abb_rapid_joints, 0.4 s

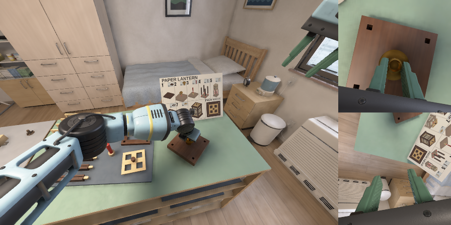R joints 124 56 -62 105 -84 116 -86, 440 -326 494, 34 -1 -94, 66 71 23, 44. L joints 95 -2 -99 69 67 -58 -141, 544 -116 86, 32 -26 -91, -64 -77 0, 23. Torso joints 478. Base. Camera 147 -2 607, 75 -2 -66, -2 -100 0
T_ROB_R: MoveAbsJ [124.2,56.5,-61.9,105.0,-84.2,116.1,-85.8], vmax, fine, tool0;
T_ROB_R: g_MoveTo 44.1;
T_ROB_L: MoveAbsJ [94.8,-1.6,-99.2,68.9,66.7,-58.1,-141.4], vmax, fine, tool0;
T_ROB_L: g_MoveTo 23.1;
Set_torso [478.1];
Set_base [0.0,0.0,0.0];

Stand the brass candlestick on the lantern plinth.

T_ROB_R: MoveAbsJ [124.2,56.4,-61.9,104.9,-84.2,116.1,-85.9], vmax, fine, tool0;
T_ROB_L: MoveAbsJ [94.5,-1.7,-99.2,68.4,66.9,-58.1,-141.7], vmax, fine, tool0;
T_ROB_L: g_MoveTo 43.0;
Set_base [0.0,0.1,0.0];
